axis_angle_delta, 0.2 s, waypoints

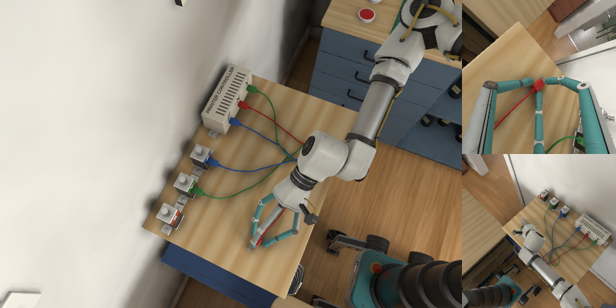R 505 93 18, 24 66 -71, 94 3 35, 28, tips 0 -20 199, 18 10 200, -17 10 199. Camera 453 226 931, 21 -33 -92, -92 -39 -7

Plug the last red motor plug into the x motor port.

position: 0.1 0.0 -0.2; rotation: 0.46 -0.34 -0.83 0.4; gripper: 1.9; thumb: 0.0 0.5 0.0; index: -0.4 -0.3 0.0; middle: 0.4 -0.2 0.0
